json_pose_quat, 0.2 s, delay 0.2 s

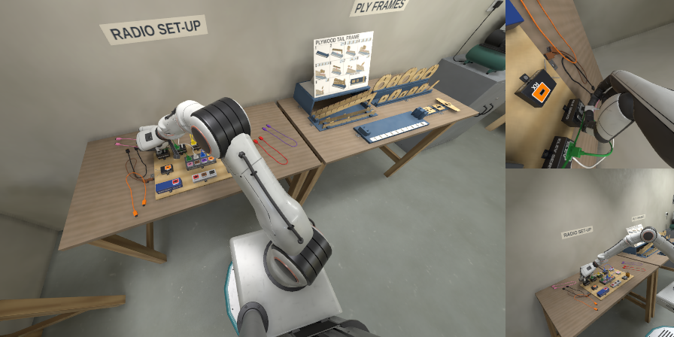R 721 471 57, 56 9 -82, -3 100 9, 0, tips 24 53 154, 27 81 155, 9 64 89, -15 61 80, -31 59 72. Base. Camera 13 140 714, 57 -15 -81, -25 -97 0
{"arm": {"position": [0.721, 0.471, 0.057], "rotation": [0.293, 0.000, 0.955, 0.045], "gripper": 0.000, "thumb": [0.024, 0.053, 0.154], "index": [0.027, 0.081, 0.155], "middle": [0.009, 0.064, 0.089], "ring": [-0.015, 0.061, 0.080], "little": [-0.031, 0.059, 0.072]}, "base": [0.000, 0.000, 0.000]}

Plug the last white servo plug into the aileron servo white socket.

{"arm": {"position": [0.721, 0.471, 0.051], "thumb": [0.028, 0.074, 0.142], "index": [0.030, 0.061, 0.144], "little": [-0.030, 0.059, 0.073]}}
